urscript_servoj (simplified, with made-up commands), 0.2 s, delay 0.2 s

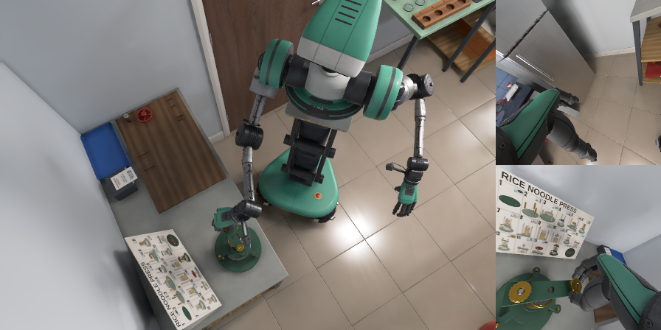R joints 55 4 -29 60 -11 -105 79, 618 -202 281, 0 -1 -100, 39 -92 1, 22, tips 15 27 124, 24 64 125, 6 65 126, -10 43 56, -22 42 51. L joints -57 25 36 126 44 -46 0, 227 442 120, -1 -1 -100, -98 -18 2, 96, tips 15 12 123, 21 -101 126, 4 -106 126, -13 -107 122, -28 -104 102. Torso joints 439. Base. Camera 837 48 1609, -35 -18 -92, -35 94 -5
right: servoj([0.9640, 0.0753, -0.5117, 1.0437, -0.1987, -1.8383, 1.3845])
right: rq_move(196)
right: set_thumb([0.015, 0.027, 0.124])
right: set_index([0.024, 0.064, 0.125])
right: set_middle([0.006, 0.065, 0.126])
right: set_ring([-0.010, 0.043, 0.056])
right: set_little([-0.022, 0.042, 0.051])
left: servoj([-0.9884, 0.4446, 0.6293, 2.2069, 0.7601, -0.8014, 0.0079])
left: rq_move(0)
left: set_thumb([0.015, 0.012, 0.123])
left: set_index([0.021, -0.101, 0.126])
left: set_middle([0.004, -0.106, 0.126])
left: set_ring([-0.013, -0.107, 0.122])
left: set_little([-0.028, -0.104, 0.102])
set_torso([0.439])
set_base([0.000, 0.000, 0.0000])

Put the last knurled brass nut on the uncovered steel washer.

right: servoj([0.8011, 0.3048, -0.5017, 1.4030, 0.1377, -1.5475, 0.7633])
right: rq_move(167)
right: set_thumb([0.015, 0.022, 0.125])
right: set_index([0.024, 0.070, 0.125])
right: set_middle([0.006, 0.072, 0.126])
right: set_ring([-0.010, 0.041, 0.059])
right: set_little([-0.021, 0.041, 0.051])
left: servoj([-0.9865, 0.4469, 0.6284, 2.2035, 0.7614, -0.8014, 0.0076])
left: set_index([0.021, -0.105, 0.125])
set_base([0.000, 0.000, 0.0002])
